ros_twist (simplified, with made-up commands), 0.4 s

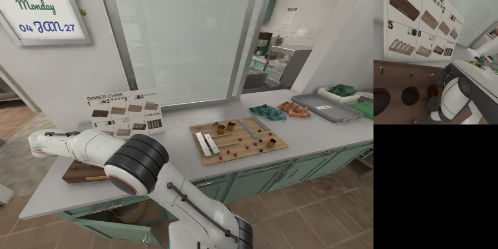R 529 461 985, 2 -1 -100, 72 -70 2, 27, tips 23 33 155, 23 99 157, 9 64 90, -14 61 80, -31 59 73. Base. Camera 25 141 1563, 75 -17 -64, -21 -98 0

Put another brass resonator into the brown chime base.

twist: {linear: {x: 0.012, y: -0.068, z: 0.135}, angular: {x: 0.00, y: 0.01, z: 0.05}}
gripper: {position: 0.051}
thumb: {thumb_x: 0.005, thumb_y: -0.030, thumb_z: 0.041}
index: {index_x: 0.000, index_y: 0.032, index_z: 0.042}
middle: {middle_x: 0.000, middle_y: -0.003, middle_z: 0.026}
ring: {ring_x: 0.000, ring_y: -0.008, ring_z: 0.029}
little: {little_x: 0.001, little_y: -0.006, little_z: 0.016}
cmd_vel: {linear: {x: 0.000, y: 0.000}, angular: {z: 0.000}}
